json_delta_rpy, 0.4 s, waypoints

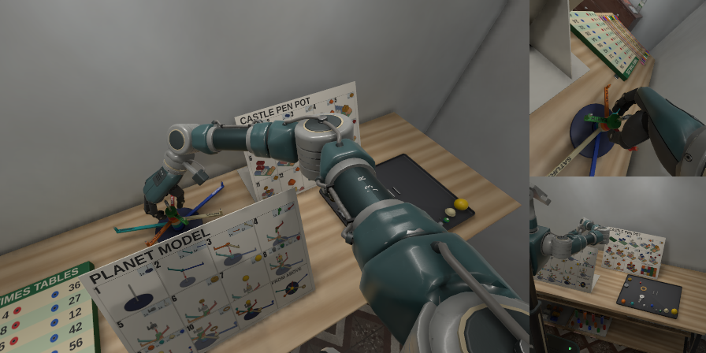R 574 49 110, 1 0 -100, -17 99 0, 34, tips 14 22 124, 24 70 125, 6 71 126, -10 42 58, -22 41 52. Base. Head -24 50. Camera 125 -34 702, 59 -26 -77, -41 -91 0

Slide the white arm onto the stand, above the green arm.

{"arm": {"position": {"x": 0.4, "y": -11.3, "z": 89.5}, "rotation": {"roll": 0.1, "pitch": -0.1, "yaw": -2.0}, "grip": 0.37, "thumb": {"thumb_x": 0.8, "thumb_y": -0.6, "thumb_z": 0.0}, "index": {"index_x": 0.0, "index_y": 1.3, "index_z": 0.0}, "middle": {"middle_x": 0.0, "middle_y": 0.5, "middle_z": 0.0}, "ring": {"ring_x": 0.0, "ring_y": -1.5, "ring_z": 7.5}, "little": {"little_x": 1.0, "little_y": -1.0, "little_z": 6.0}}, "base": {"forward": 0.1, "left": 0.0, "turn_left": 0.0}}
